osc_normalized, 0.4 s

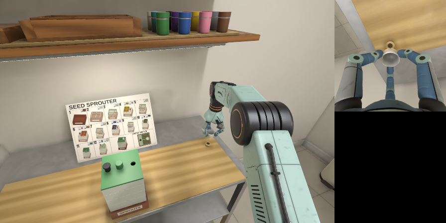R 589 -208 110, 0 -1 -100, 70 71 0, 38, tips 0 -26 146, 23 14 146, -24 14 146. Base. Head -16 34. Camera 60 186 662, 80 -23 -56, -28 -96 0

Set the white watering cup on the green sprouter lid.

[-0.002, 0.001, 0.055, 0.000, 0.000, 0.000, 0.67, 0.000, 0.000, 0.000, 0.000, 0.000, 0.000, 0.000, 0.000, 0.000, 0.000, 0.000, 0.000, 0.000, 0.000]
